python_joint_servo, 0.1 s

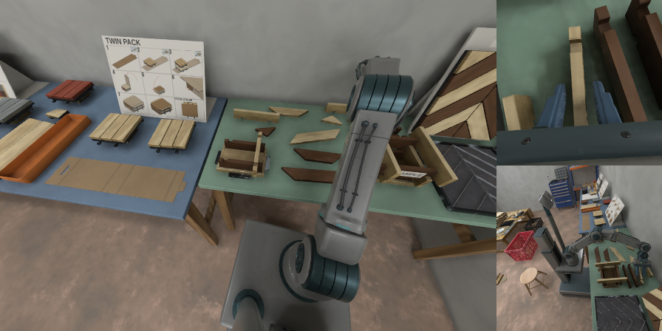R joints 2 46 -13 65 -25 68 -86, 682 -220 837, -4 -54 -84, -100 9 -1, 32. Torso joints 320. Base. Camera -7 168 1320, 54 14 -83, 25 -97 0
arm.servo_j([0.032, 0.805, -0.233, 1.129, -0.440, 1.186, -1.503])
arm.gripper.move(0.032)
torso.move(0.320)
base.move(0.000, 0.000, 0.000)

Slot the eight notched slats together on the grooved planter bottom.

arm.servo_j([0.038, 0.807, -0.229, 1.123, -0.434, 1.191, -1.511])
arm.gripper.move(0.000)
